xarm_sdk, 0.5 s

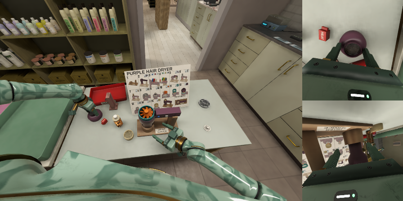R 346 14 80, 44 82 -36, -88 47 -1, 82. L 387 479 54, 1 -1 -100, 19 98 -1, 67. Base. Head 12 52. Camera 122 16 641, 60 13 -79, 21 -98 0
right.set_servo_cartesian([346.1, 14.1, 79.9, -179.0, 69.1, -117.3])
right.set_gripper_position(632)
left.set_servo_cartesian([386.9, 478.6, 53.8, -179.5, 0.4, 169.1])
left.set_gripper_position(518)
base.move(0.0, 0.0, 0.0)
head.move(12.0, 52.1)

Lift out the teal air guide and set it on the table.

right.set_servo_cartesian([346.1, 13.9, 79.9, -179.0, 69.1, -117.3])
left.set_servo_cartesian([387.7, 447.9, 104.4, -179.5, 0.4, 164.9])
head.move(11.9, 52.0)
